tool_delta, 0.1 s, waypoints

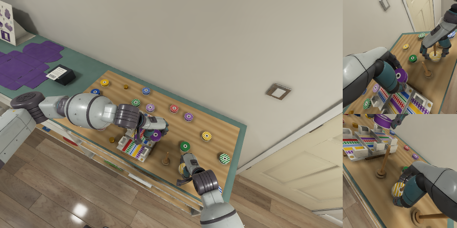R 162 890 259, -10 100 0, 0 0 100, 52, tips 22 21 153, 30 93 154, 5 94 155. L -1 753 381, 0 100 0, -87 0 -50, 51, tips 22 -24 153, 29 -94 155, 6 -96 155. Base. Camera 944, 9 82 57, 99 -10 0

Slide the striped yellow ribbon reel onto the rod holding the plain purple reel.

R500500502500500500485t500503500i500499500m500499500 L500500500501501500485t501489498i500508499m500503499 B501500500
